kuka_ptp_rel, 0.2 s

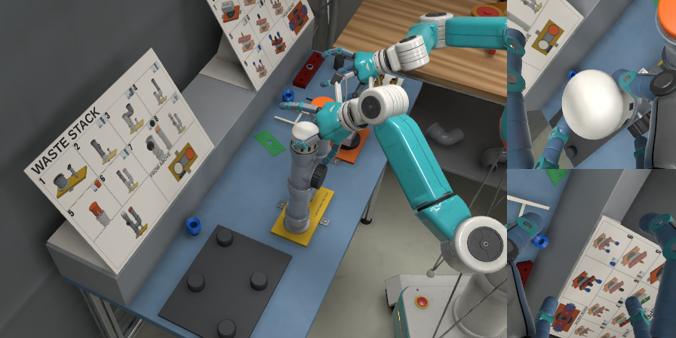R joints 42 51 -34 126 16 -97 90, 536 -301 236, 81 -23 -54, 38 -51 78, 107, tips 0 -61 123, 60 0 123, 0 60 123, -60 0 123. L joints 82 26 -43 78 -125 78 -62, 631 13 339, 59 -36 -72, -52 -85 1, 49, tips 0 33 122, 76 0 122, 0 -29 123, -77 0 122. Torso joints 423. Base. Camera 724 822 1149, 1 -66 -75, -100 -2 0

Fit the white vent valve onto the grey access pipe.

R: GRIP(107.7)
L: PTP_REL {A1 0.18, A2 0.06, A3 0.07, A4 0.13, A5 0.11, A6 0.23, A7 0.11}
L: GRIP(34.2)
L: SET_thumb({thumb_x 0.0, thumb_y 15.9, thumb_z 13.5})
L: SET_middle({middle_x 0.0, middle_y -18.6, middle_z 25.9})
